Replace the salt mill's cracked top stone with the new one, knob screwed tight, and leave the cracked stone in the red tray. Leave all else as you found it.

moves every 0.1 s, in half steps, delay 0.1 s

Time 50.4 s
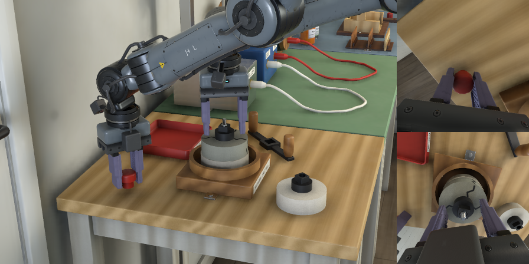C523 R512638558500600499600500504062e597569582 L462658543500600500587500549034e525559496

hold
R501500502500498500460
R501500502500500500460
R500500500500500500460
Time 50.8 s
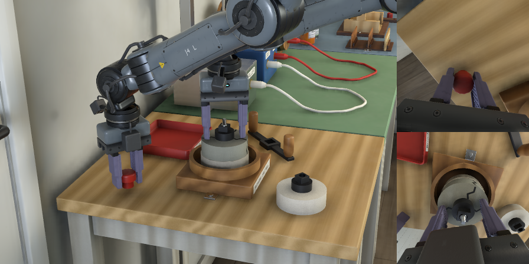C523 R512639558500600499600500505062e597569581 L462658543500600500587500549034e525559496

hold
R500500500500500500460
R500500500500500500490
R500498500500500500490
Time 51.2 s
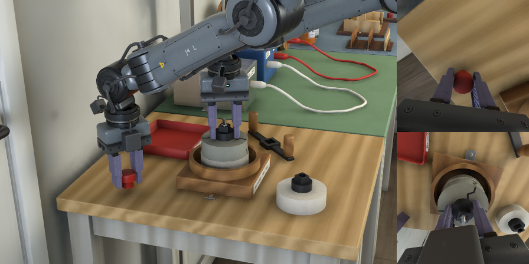C523 R512639558500600499600500505037e597569581 L462658543500600500587500549034e525559496

R500482500500500500490
R500462500
R498444501
R498430501
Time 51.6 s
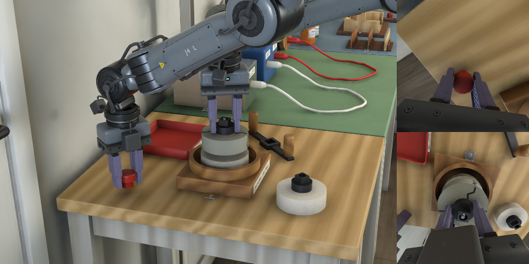C523 R512634558500600499600500505037e598569582 L462658543500600500587500549034e525560496

R498428501
R498432501
R492444508
R484456523e492500500
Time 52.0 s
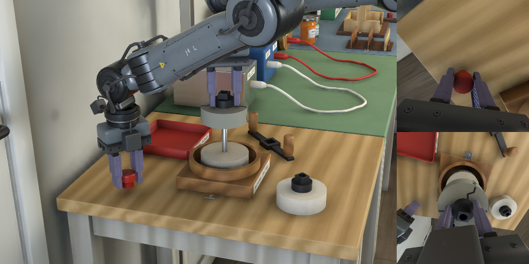C523 R512620558500600499600500505037e597569586 L462658543500600500587500549034e525559496

R468472548e484500494
R451486572e473500491
R440502585e462500490
R440516589e457498493
